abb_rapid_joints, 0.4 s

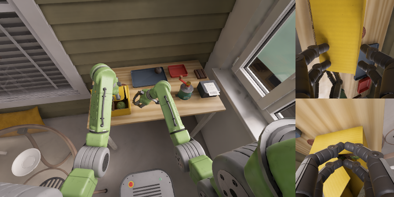R joints -8 -10 45 70 57 -95 -122, 561 -10 122, 33 52 -79, -92 38 -13, 0, tips 18 -6 146, 18 6 147, -18 3 145, -18 -11 145. L joints -14 -8 58 74 37 -123 -126, 580 103 229, 43 0 -90, 90 -1 43, 56, tips 18 36 147, 18 -36 147, -18 -35 146, -18 36 146. Torso joints 734. Base. Camera 104 -11 810, 56 -9 -82, -15 -99 0
T_ROB_R: MoveAbsJ [-8.2,-10.1,45.1,69.9,57.0,-95.0,-121.9], vmax, fine, tool0;
T_ROB_R: g_MoveTo 0.0;
T_ROB_R: Set_thumb [18.4,-6.4,146.3];
T_ROB_R: Set_index [18.4,5.9,146.7];
T_ROB_R: Set_middle [-18.4,3.2,145.0];
T_ROB_R: Set_ring [-18.4,-10.9,145.4];
T_ROB_L: MoveAbsJ [-13.6,-8.0,58.3,74.0,37.1,-123.4,-126.1], vmax, fine, tool0;
T_ROB_L: g_MoveTo 56.4;
T_ROB_L: Set_thumb [18.4,35.9,146.7];
T_ROB_L: Set_index [18.4,-36.5,146.5];
T_ROB_L: Set_middle [-18.4,-35.3,146.1];
T_ROB_L: Set_ring [-18.4,35.7,146.5];
Set_torso [734.2];
Set_base [0.0,0.0,0.0];

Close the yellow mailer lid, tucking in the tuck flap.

T_ROB_R: MoveAbsJ [-9.4,3.5,43.5,55.3,64.9,-110.8,-126.1], vmax, fine, tool0;
T_ROB_R: Set_thumb [18.3,-3.1,144.5];
T_ROB_R: Set_index [18.4,0.1,144.2];
T_ROB_R: Set_middle [-18.4,2.7,144.6];
T_ROB_R: Set_ring [-18.4,-9.3,144.9];
T_ROB_L: MoveAbsJ [-13.6,-8.1,58.2,74.1,37.0,-123.2,-126.3], vmax, fine, tool0;
T_ROB_L: g_MoveTo 55.6;
T_ROB_L: Set_thumb [18.4,35.8,146.7];
T_ROB_L: Set_index [18.4,-35.5,146.5];
T_ROB_L: Set_middle [-18.4,-36.3,147.0];
T_ROB_L: Set_ring [-18.4,35.9,146.5];
